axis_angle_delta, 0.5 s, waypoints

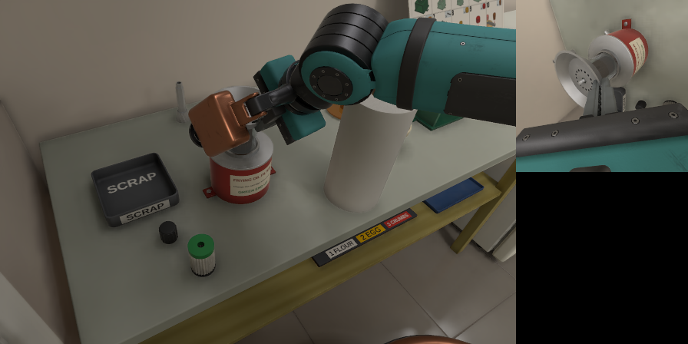R 441 436 187, 53 33 -78, -66 -42 -62, 2. Camera -35 499 541, 71 -9 -70, -9 -100 5

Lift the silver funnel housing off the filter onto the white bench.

position: 0.0 0.0 2.8; rotation: -0.41 0.89 -0.19 0.2; gripper: 0.0
